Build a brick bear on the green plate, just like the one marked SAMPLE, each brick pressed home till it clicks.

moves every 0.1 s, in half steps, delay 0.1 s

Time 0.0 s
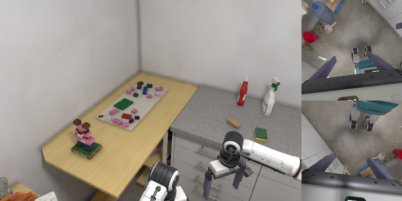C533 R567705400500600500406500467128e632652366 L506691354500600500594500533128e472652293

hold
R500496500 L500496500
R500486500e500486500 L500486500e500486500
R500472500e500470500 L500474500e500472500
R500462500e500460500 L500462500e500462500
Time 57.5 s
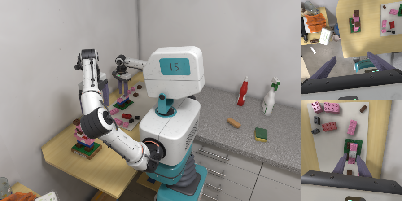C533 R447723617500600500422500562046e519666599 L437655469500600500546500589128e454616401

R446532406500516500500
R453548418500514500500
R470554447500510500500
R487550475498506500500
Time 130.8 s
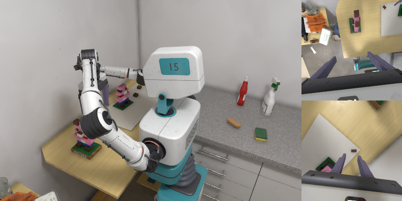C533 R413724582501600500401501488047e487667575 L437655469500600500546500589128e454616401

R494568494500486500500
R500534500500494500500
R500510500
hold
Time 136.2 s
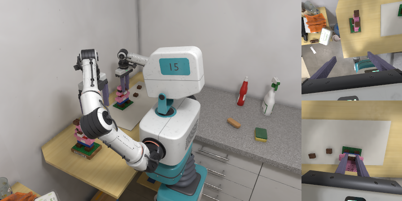C533 R453712615500600500442500419031e524664600 L437655469500600500546500589128e453616401

R498506502
R500506500
R500506500
R500508500
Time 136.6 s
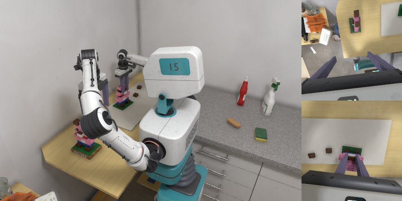C533 R452713615500600500442501419031e523664600 L437655469500600500546500589128e453616401

R500512500
R502518502498500498500
R504526504e500504502
R504524504
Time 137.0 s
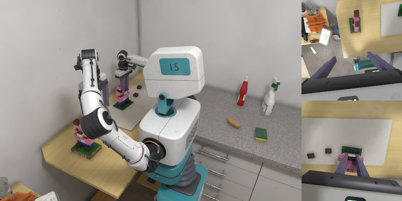C533 R452714615500600500442500419031e524665600 L437655469500600500546500589128e453616401

R504524504498502496500
hold
hold
R502512502500500498500
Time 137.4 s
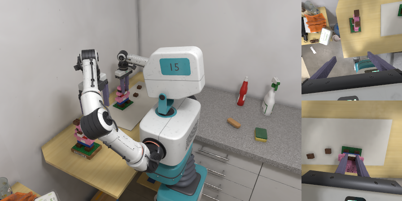C533 R452715615500600500442500419031e524665600 L437655468500600500546500589128e453616401

R500500502500500500510
R500498500
R500498500
hold
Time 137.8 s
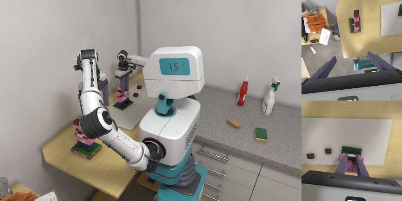C533 R452714615500600500442500419031e524665600 L437655469500600500546500589128e453616401

hold
hold
R500496500
R500476500
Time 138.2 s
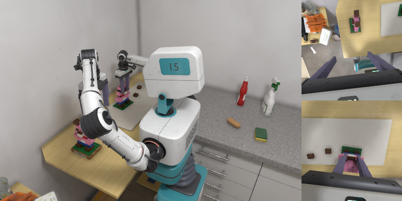C533 R452714615500600500442500419041e524664600 L437655469500600500546500589128e453616401

R502452504500502500507
R511436522500512500500
R524436549500526500500
R539458580500550500500
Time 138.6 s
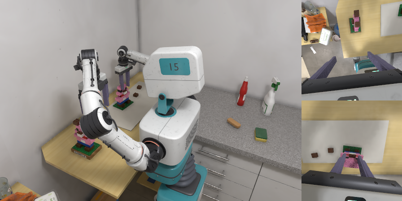C533 R453705617500600500439500421048e523661599 L437655469500600500546500589128e453616401

R548488598500572500500
R548520598500584500500
R541546588502588498500
R531574567502588498500
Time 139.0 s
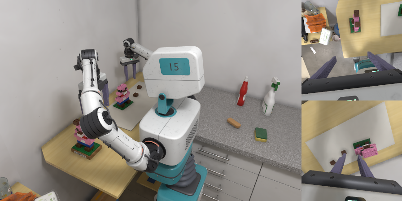C533 R463701636499600499408499460048e523659598 L437655469500600500546500589128e453616401

R522594547502586500500
R515608529502582500500
R507610516502576500500
R502592508500554500500
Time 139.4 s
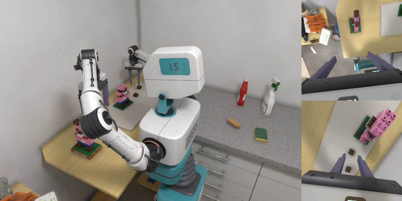C533 R468721647500600500403500524048e526668602 L437655469500600500546500589128e453616401

R502566502500528502500
R500534500500512502500e512506502
hold
hold
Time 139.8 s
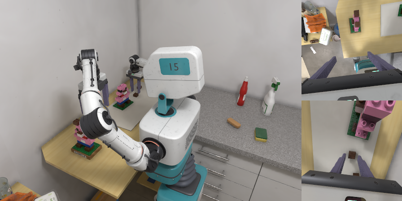C533 R469736648500600500413500549048e528674603 L437655469500600500546500589128e453616401

hold
R500510500
R500520500
R500526500
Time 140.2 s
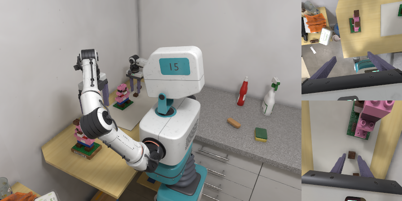C533 R468737648500600500413500550048e528673603 L437655469500600500546500589128e453616401

R500526502
R500522500
R500516500500500500460
R500510500502500500460
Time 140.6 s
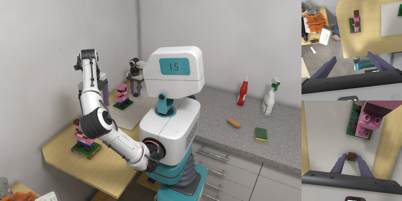C533 R469742648500600499413500549048e529676603 L437655469500600500546500589128e453616401

R500506500500500500460
R500502500500500500460
R500500500500500500490
R500500500500498500490
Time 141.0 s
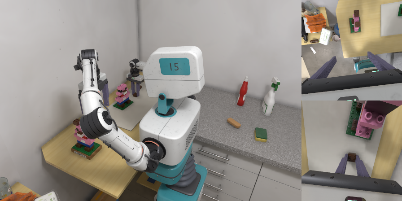C533 R469743648500600500413500550030e529676603 L437655469500600500546500589128e453616401

R500500500500498500490
hold
hold
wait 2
R500476500500506500500
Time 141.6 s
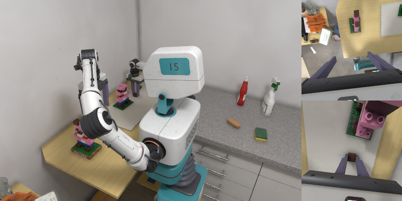C533 R468743648500600500413500549030e529676603 L437655469500600500546500589128e453616401

R500446498500516500500
R496412496500538500500
R492392492500560498500
R487384483500576498500
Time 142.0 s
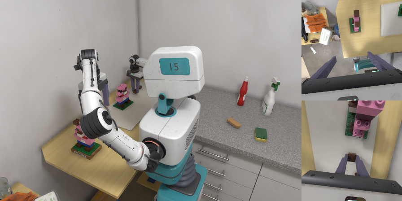C533 R468732648499600500421500561030e528672603 L437655469500600500546500589128e453616401

R479386473500586500500
R470398459500588500500
R458414444500590500500
R445442428500590500500
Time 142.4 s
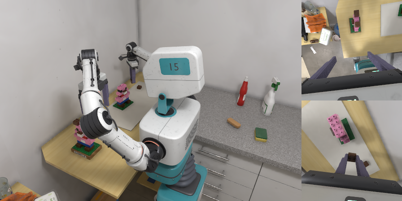C533 R464708642500600500471500596030e522661599 L437655469500600500546500589128e453616401

R435466415500588500500
R430484407500582500500
R429494409500572500500
R447508430498550500500
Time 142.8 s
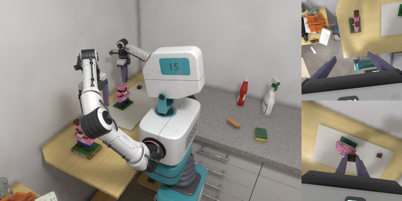C533 R450699624500600501536499593030e515656594 L437655469500600500546500589128e453616401

R466518455498528502500
R485514479500514502500
R496504494
hold
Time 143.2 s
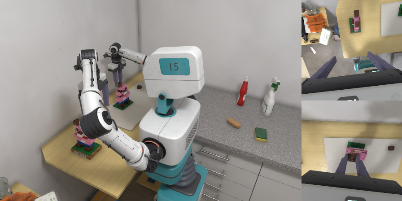C533 R442701613500600501559499581030e510657592 L437655469500600500546500589128e453616401

hold
R500504500
R500506498
R500506498
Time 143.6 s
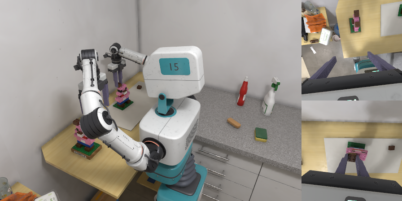C533 R442701613500600501559500581030e511657592 L437655469500600500546500589128e453616401

R500506500
R500510500
R500512500498500500500
R502522500
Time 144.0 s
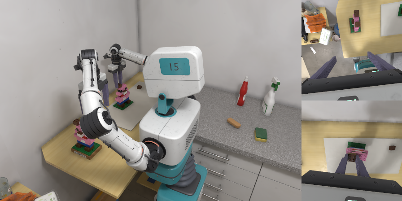C533 R442702613500600501559500581030e511658593 L437655469500600500546500589128e453616401

R504532502498498498500
R502534502496500496500
hold
hold
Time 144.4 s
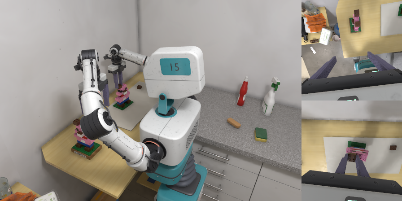C533 R442704612501600500559500581031e511659593 L437655468500600500546500589128e453616401

hold
R500512502500500500500e508496502
R500502502502500502510
R500500502
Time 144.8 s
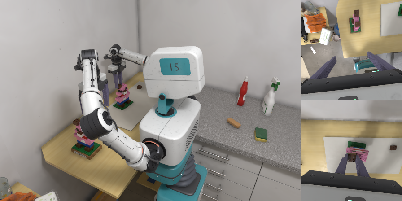C533 R442704612500600500559500581030e511658593 L437655469500600500546500589128e453616401

R500498502
R500498502500500500500
R500494500500500500507
R500470502
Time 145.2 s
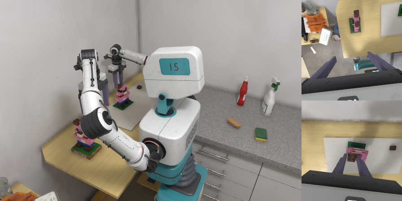C533 R442703613500600500559500581047e512657593 L437655469500600500546500589128e453616401

R505448514502498502500
R526464557506496508500
R548498602509492514500
R559532624511490518500
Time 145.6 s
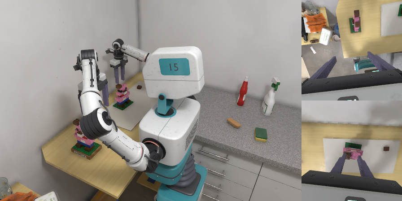C533 R446696621496600503557500582047e513654593 L437655468500600500546500589128e453616401

R555552622513490521500
R552560618515490523500
R552562614515488525500
R554566612515488527500
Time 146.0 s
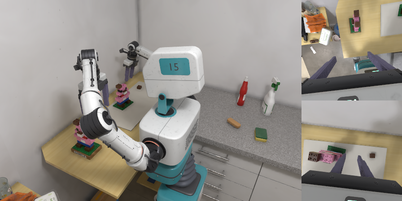C533 R458707648479597512550500587047e531662602 L437655469500600500546500589128e453616401

R554570610515488527500
R552576606513488525500
R546578596511490520500
R533576567507494514500
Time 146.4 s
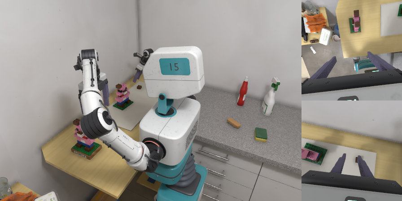C533 R470723672460590518541500591047e547673605 L437655469500600500546500589128e453616401

R519564537506498510500
R505536514
R502512504
hold
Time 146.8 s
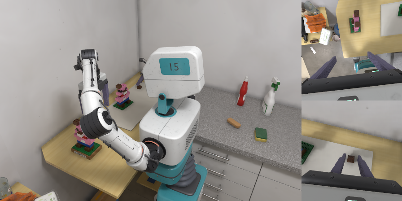C533 R473734679454586520540500592047e550679606 L437655469500600500546500589128e453616401

hold
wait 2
R498500498
R498500498500498500500
hold
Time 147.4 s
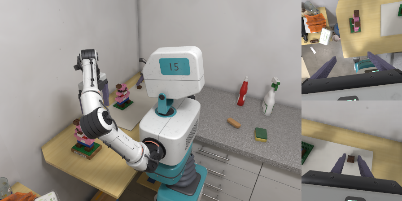C533 R473734679454587520540500592047e550679606 L437655469500600500546500589128e453616401

hold
R500510498
R500520498
R500528500
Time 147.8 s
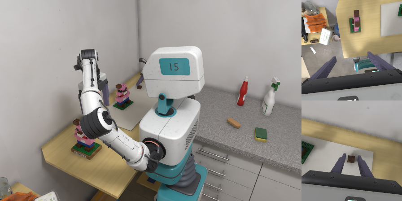C533 R473735679454587520539500592047e550680606 L437655469500600500546500589128e453616401

R500528500
R500524500
R500514500500502500460
R500510500500502500460
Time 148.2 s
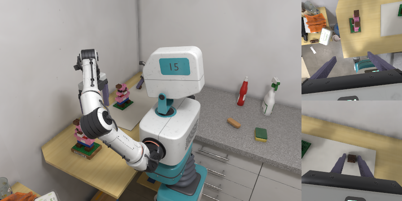C533 R473741679454587520539500592047e550682606 L437655469500600500546500589128e453616401

R500506500500500500460
hold
R498500500500500500460
R500500500500500500490
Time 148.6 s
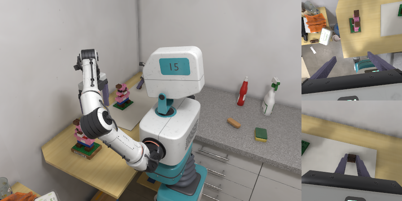C533 R473742679454587520540500592031e550682606 L437655469500600500546500589128e453616401

R500500500500500500490
R500500500500500500490
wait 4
R496470492
R491438480500502500500
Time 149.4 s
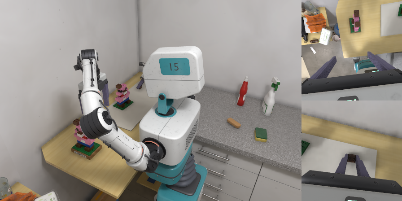C533 R473742679454587520540500592030e550682606 L437655469500600500546500589128e453616401

R480414453500506500500e530466495
R467406425498510500500
R460408406498512500500
R456414400498514500500
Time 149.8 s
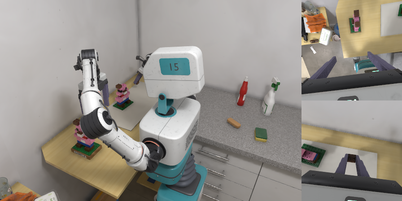C533 R467723666455586523545500589030e556676605 L437655469500600500546500589128e453616401

R452418396498514500500
R452422392498512500500
R452428390500512498500
R452436392500512500500
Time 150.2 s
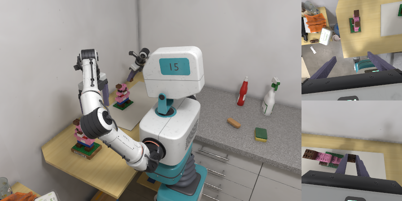C533 R457705643457586527554500584030e555671605 L437655469500600500546500589128e453616401

R461468414498508500500e470472497
R476500443e484484497
R489510472e492496500
R496508492e496506502
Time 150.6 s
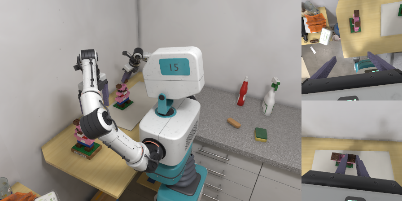C533 R450699626459587529558500582030e549666604 L437655469500600500546500589128e453616401

Re502500500
hold
hold
R500502502
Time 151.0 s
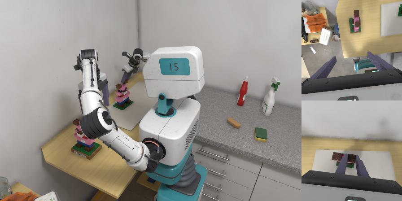C533 R450700626459587529558500582030e549666604 L437655469500600500546500589128e453616401

R498506502
R498508500
R498508500
R500508500
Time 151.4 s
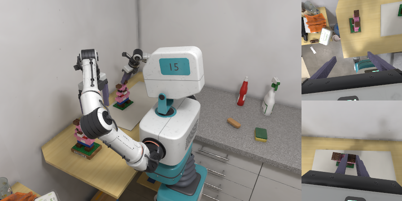C533 R450701626459587529558500582030e549666604 L437655469500600500546500589128e453616401

R500512500
R502522502498500498500
R504532502498500494500
R504536502
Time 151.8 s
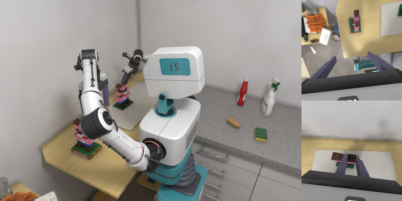C533 R450701626458586529558501582030e549667604 L438655469500600500546500589128e453616401

hold
hold
R502514502498500496500
R500496500498500498500
R500492500
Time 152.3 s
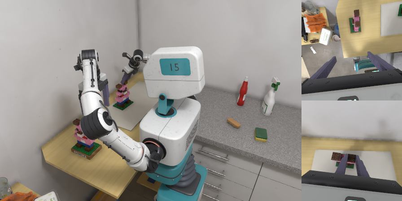C533 R450701626459586529558500582030e549667604 L437655469500600500546500589128e453616401

hold
hold
hold
hold
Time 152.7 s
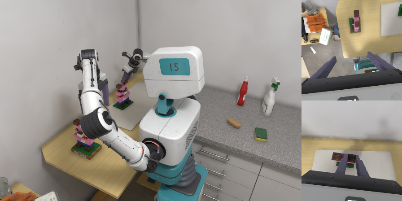C533 R450700626459587529558500582030e549667604 L437655469500600500546500589128e454616401

R502502500
R502504500
R500506500
R500508500
R500512500
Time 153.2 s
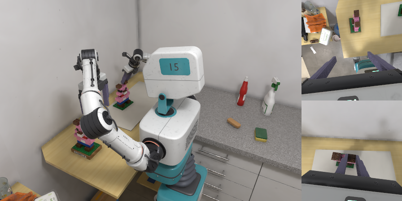C533 R450701626459587529558500582030e549667604 L437655469500600500546500589128e453616401

R502520500500500498500
R502532502498500494500
R502534502
hold
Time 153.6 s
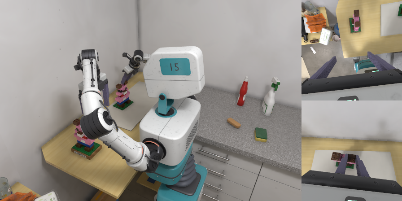C533 R450701626458586530558500582030e549667605 L438655468500600500546500589128e453616401

hold
R504538502
R506544502
R506544502496500490500
hold
